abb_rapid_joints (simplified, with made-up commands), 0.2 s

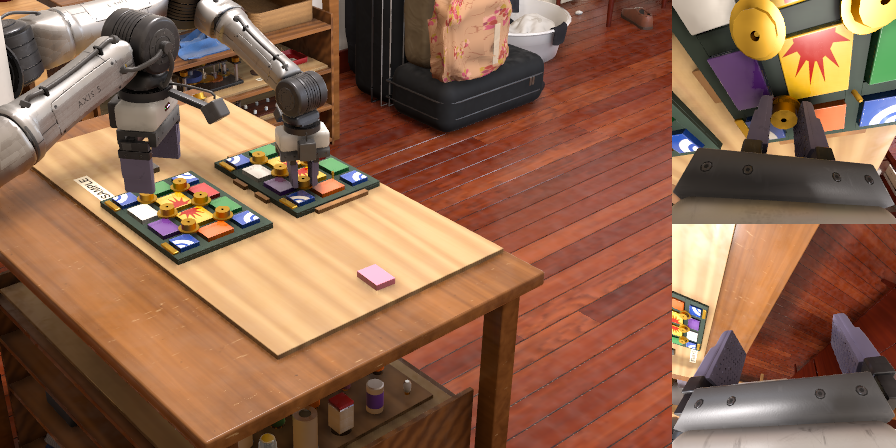R joints 113 45 -86 107 112 -104 66, 460 -203 358, 0 0 -100, 0 -100 0, 94. L joints 100 58 -121 94 94 -67 150, 526 392 49, 0 0 -100, 90 43 0, 26. Torso joints 228. Base. Camera 941 -1415 991, -17 85 -49, 98 19 -1
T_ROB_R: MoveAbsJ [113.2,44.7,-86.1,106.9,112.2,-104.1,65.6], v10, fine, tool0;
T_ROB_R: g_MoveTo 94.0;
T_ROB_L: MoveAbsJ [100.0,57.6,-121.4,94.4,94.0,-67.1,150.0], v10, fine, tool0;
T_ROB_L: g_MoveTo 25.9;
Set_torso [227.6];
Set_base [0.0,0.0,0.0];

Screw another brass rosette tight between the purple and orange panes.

T_ROB_R: MoveAbsJ [113.2,44.6,-86.1,106.8,112.2,-104.1,65.5], v10, fine, tool0;
T_ROB_L: MoveAbsJ [99.6,57.8,-120.7,94.5,93.6,-67.0,133.2], v20, fine, tool0;
T_ROB_L: g_MoveTo 16.3;
Set_base [0.1,-0.1,0.0];
